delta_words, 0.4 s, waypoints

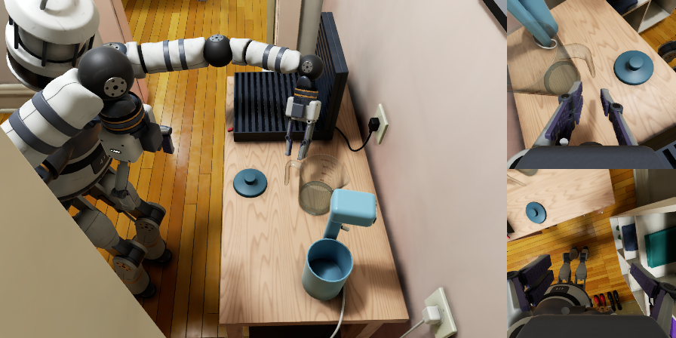R -194 543 395, 0 100 0, -29 0 -96, 120. L 118 810 679, -14 80 -59, -88 17 44, 31. Camera 1654, 0 80 60, 100 0 0

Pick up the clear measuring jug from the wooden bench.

L left 27 down 41 near 60 tipaway 3 tipleft 6
